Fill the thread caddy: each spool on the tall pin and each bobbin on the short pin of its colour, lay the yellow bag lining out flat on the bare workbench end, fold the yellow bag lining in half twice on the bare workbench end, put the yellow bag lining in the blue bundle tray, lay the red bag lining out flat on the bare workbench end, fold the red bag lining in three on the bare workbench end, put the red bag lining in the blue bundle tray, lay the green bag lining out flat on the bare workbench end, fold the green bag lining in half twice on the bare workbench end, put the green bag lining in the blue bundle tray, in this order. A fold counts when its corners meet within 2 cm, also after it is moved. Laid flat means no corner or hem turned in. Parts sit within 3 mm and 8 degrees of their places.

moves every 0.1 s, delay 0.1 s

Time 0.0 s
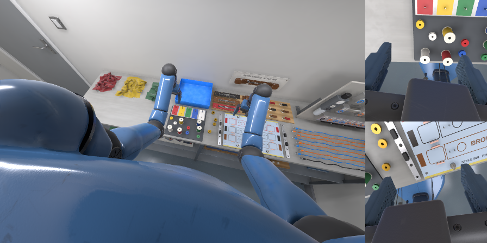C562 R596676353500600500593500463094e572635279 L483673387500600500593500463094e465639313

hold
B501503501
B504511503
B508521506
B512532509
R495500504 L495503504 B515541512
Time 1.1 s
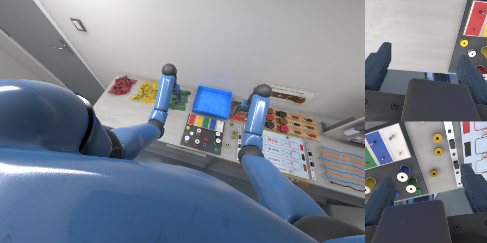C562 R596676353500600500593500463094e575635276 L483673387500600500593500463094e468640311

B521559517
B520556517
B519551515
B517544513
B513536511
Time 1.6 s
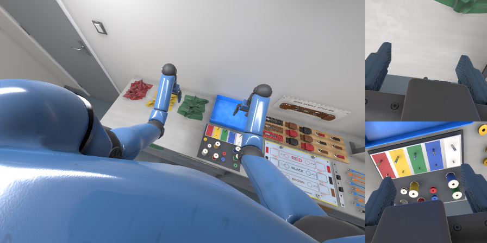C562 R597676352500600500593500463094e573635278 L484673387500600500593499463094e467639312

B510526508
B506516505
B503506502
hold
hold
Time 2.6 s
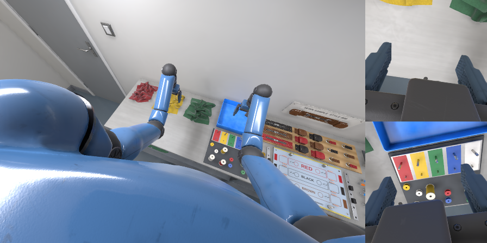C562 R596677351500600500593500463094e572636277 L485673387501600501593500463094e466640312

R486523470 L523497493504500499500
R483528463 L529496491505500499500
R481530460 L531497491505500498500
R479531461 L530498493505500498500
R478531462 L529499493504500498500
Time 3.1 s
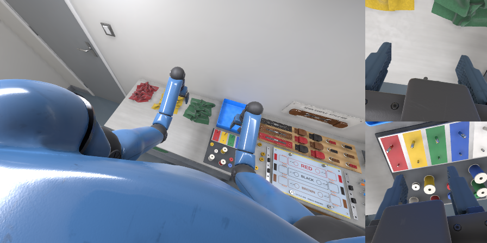C562 R586692333500600500593500463056e563648258 L499672384503600509593501463094e470642309

R479531462 L530499493504500497500
R480531462 L530498493505500497500
R481529463 L529497493505500498500
R485523470 L523497494504500499500
R490516479 L516498496503500499500
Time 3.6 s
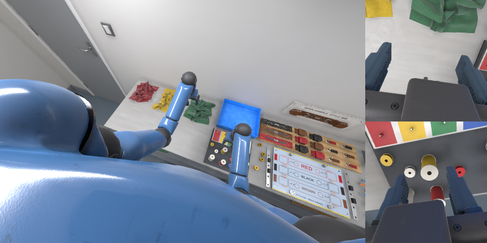C562 R575708313500600500593500463056e556653236 L514671380507598517593500463094e475643305

R494508489 L508500498
hold
hold
hold
R502509501
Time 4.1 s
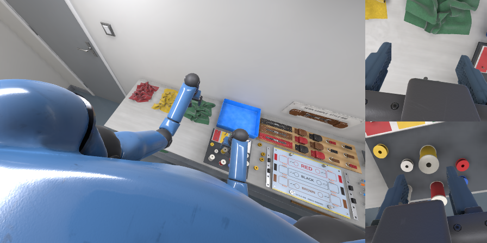C562 R574710310500600500593500463056e556653232 L517671379507598518593500463094e475643303

R504519501500500499500
R504524501
R503525502500500500500
R502523501
R500518500
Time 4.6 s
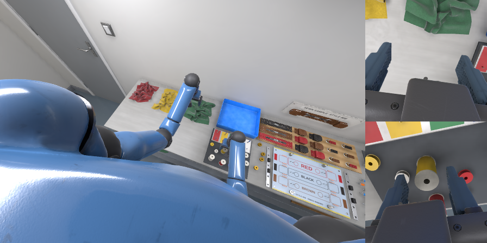C562 R575722311500600500593500463056e556653234 L516671379507598518593500463094e475643304

R499510500
hold
hold
R500499500500500500462
hold
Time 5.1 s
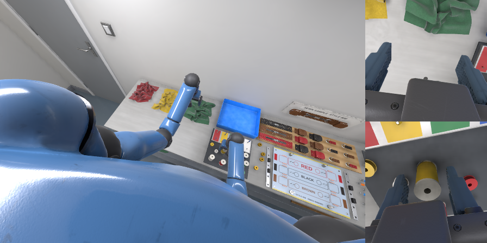C562 R575725311500600500593500463056e556653235 L516671379507598518593500463094e475643304

hold
hold
hold
hold
hold
hold
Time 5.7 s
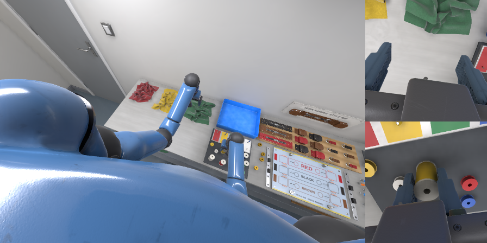C562 R575725311500600500593500463032e556653235 L516671379507598518593500463094e475643304

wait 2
R500489500
R501477503
R503468511
R504464522
R507472534
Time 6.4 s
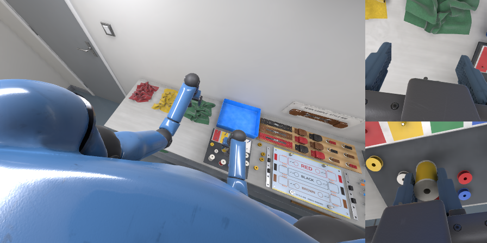C562 R576712316500600500593500463032e557653239 L516671379507598519593500463094e475643304

R509484544
R510493548
R510498547
R508499537
R506499525
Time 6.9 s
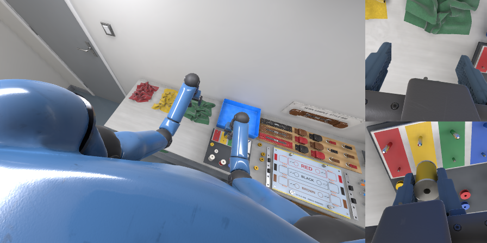C562 R581708338500600499593500463032e563646262 L516671379507598518593500463094e475643303

R503499512
hold
hold
hold
R501504500
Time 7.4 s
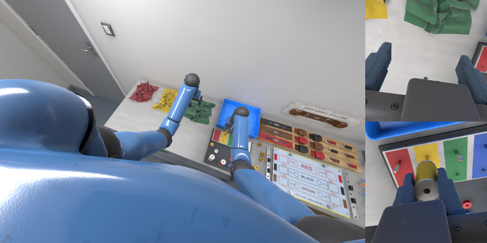C562 R582707343500600500593500463032e564644266 L516671379507598518593500463094e475643304

R502508500
R501509500
R500510500
R500515499
R500520500
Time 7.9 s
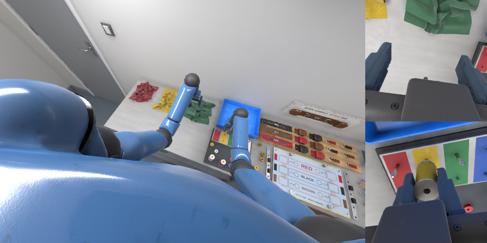C562 R583713343500600500593500463032e564644266 L516671379507598518593500463094e475643304

R500521500
R500517500
R500510500
hold
hold
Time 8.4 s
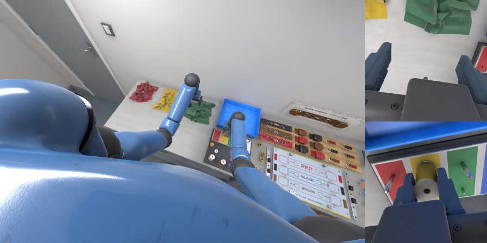C562 R583721343500600500593500463032e564643268 L516671379507598518593500463094e475643304

R500500499500500500510
hold
hold
hold
hold
hold
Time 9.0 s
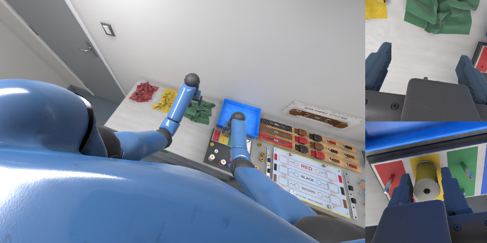C562 R583721343500600500593500463042e564643268 L516671379507598518593500463094e475643304

R500497500
R499488500
R500478499
R503467495
R507463489500500500505
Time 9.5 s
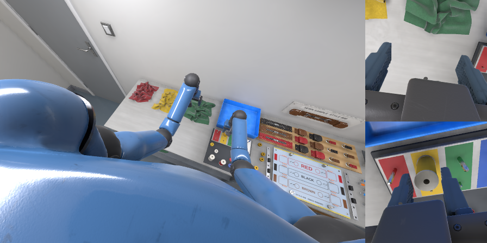C562 R583712342500600500593500463042e564644265 L516671379507598518593500463094e475643303

R515475475
R523490463500500500508
R527498456
R528499456499500500504
R527500456
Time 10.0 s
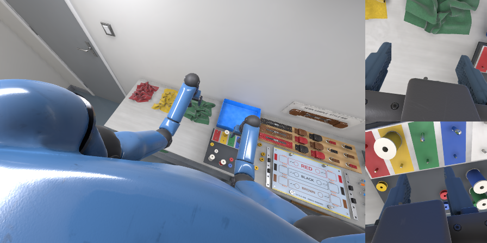C562 R595705323500600500593500463054e564650250 L516671379507598518593500463094e475643304

R527501457
R526507458
R523514462
R517517473
R510516484500500499503
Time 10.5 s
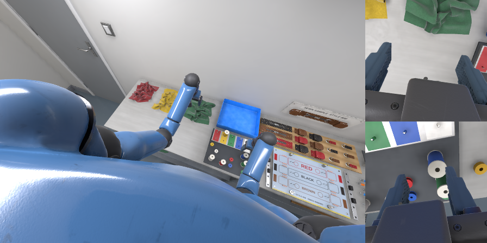C562 R608710302500600500593500463054e562652238 L516671379507598518593500463094e475643304

R505510492
hold
hold
hold
hold
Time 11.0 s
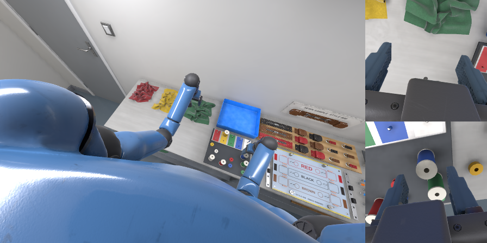C562 R609713300501600500593499463057e561653236 L516671379507598518593500463094e475643304

hold
R501507500
R501515501
R501519501
R500519500
R500517499
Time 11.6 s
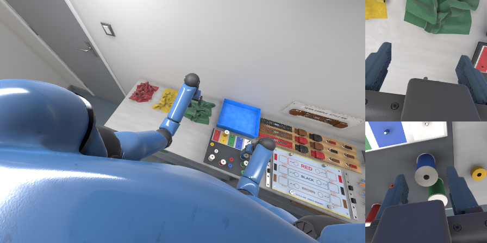C562 R610719301501600500593499463057e562652237 L516671379507598518593500463094e475643304

R500514500
R500508500
hold
hold
R500500500500500500461
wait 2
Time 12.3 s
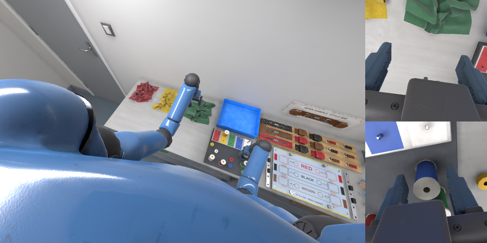C562 R610725300501600500593499463057e562652238 L516671379507598518593500463094e475643304

hold
hold
hold
hold
hold
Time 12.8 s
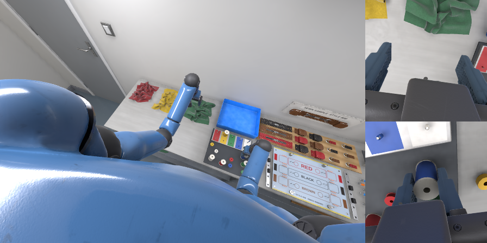C562 R610725301501600500593499463033e562652238 L516671379507598518593500463094e475643304

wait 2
R500489500
R500477503
R499468511
R499465521
R499472533
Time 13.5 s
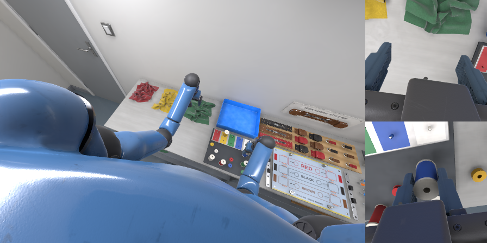C562 R610712306501600500593499463033e563652240 L516671379507598519593500463094e475643304

R499483543
R499492548
R500498547
R500500537
R499499525
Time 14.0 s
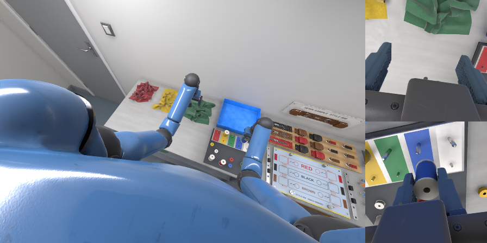C562 R609708329501600499593499463033e571646258 L516671379507598518593500463094e475643303

R499499512
hold
hold
hold
R501504499
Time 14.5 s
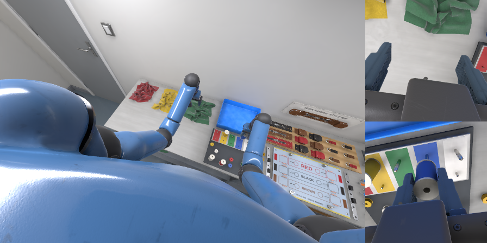C562 R609707332501600500593499463033e572645262 L516671379507598518593500463094e475643304

R502508499
R501509500
R501509500
R500515499
R500521499
